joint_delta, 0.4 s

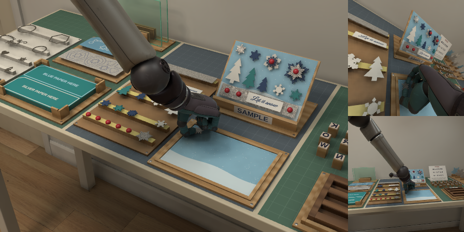R joints 36 73 -30 88 136 28 -117, 404 -485 -1, 3 -4 -100, 65 -76 5, 6, tips 18 31 106, 18 62 107, 7 44 68, -10 41 60, -22 40 54. Torso joints 812. Base. Camera -425 -612 644, 80 18 -58, 21 -98 -2

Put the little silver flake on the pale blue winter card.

R499504500498503500499506t500495501i500504500m500500501r500500500l501499501 B500500500
